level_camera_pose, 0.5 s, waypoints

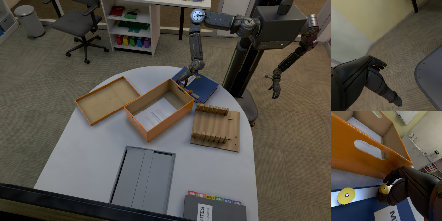R 130 1099 980, 0 100 0, -99 0 -17, 33, tips 13 16 105, 20 62 105, 5 62 105, -8 34 51, -18 34 46. L 970 1412 1174, 0 100 0, -9 0 100, 81, tips 13 10 103, 18 -89 104, 3 -90 105, -11 -90 102, -24 -88 86. Base. Camera 1914, 1 82 57, 100 -1 0
R533775495500600500401500483033t500500500i500500500m500500500r500500500l500500500 L743853544500600500491500600081t500500500i500500500m500500500r500500500l500500500 B500500500

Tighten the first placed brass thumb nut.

R534769494500600500406500465033r500500503l500499504
